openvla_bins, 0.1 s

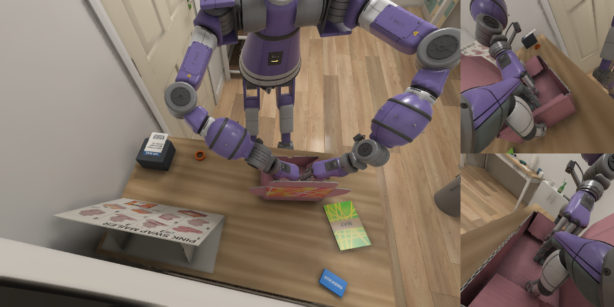R 212 101 871, 10 53 84, 99 1 -13, 41, tips 16 18 124, 21 73 125, 4 74 125, -13 75 121. L 322 91 839, 8 53 85, 100 -2 -8, 35, tips 15 -25 123, 21 -74 125, 4 -76 125, -12 -73 121. Base. Camera 828, -10 -53 -84

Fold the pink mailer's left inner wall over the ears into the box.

128 128 128 128 128 128 103 128 128 128 128 128 128 128 128 128 128 128 128 129 128 128 128 125 129 84 128 128 128 128 128 128 128 128 128 128 128 128 128 128 128
